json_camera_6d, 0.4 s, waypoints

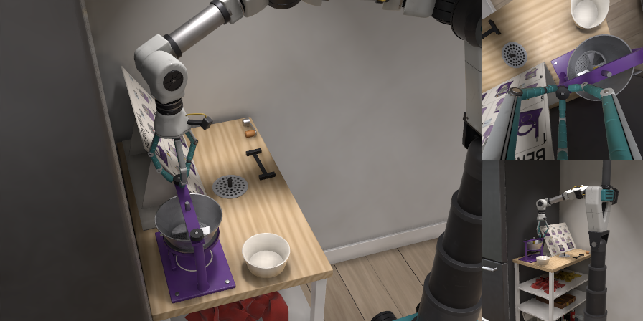R -150 44 1444, 4 78 62, -63 50 -59, 27, tips 0 -19 199, 17 10 199, -18 10 199. Base. Camera 1109, -4 -78 -62
{"arm": {"position": [-0.150, 0.044, 1.444], "rotation": [0.772, 0.370, -0.516, -0.634, 0.499, -0.591], "gripper": 0.027, "thumb": [0.000, -0.019, 0.199], "index": [0.017, 0.010, 0.199], "middle": [-0.018, 0.010, 0.199]}, "base": [0.000, 0.000, 0.000]}

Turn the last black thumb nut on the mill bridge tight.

{"arm": {"position": [-0.149, 0.044, 1.444], "rotation": [0.999, 0.026, -0.031, -0.041, 0.637, -0.769], "gripper": 0.034, "thumb": [0.000, -0.024, 0.199], "index": [0.020, 0.012, 0.199], "middle": [-0.021, 0.012, 0.199]}, "base": [0.000, 0.000, 0.000]}
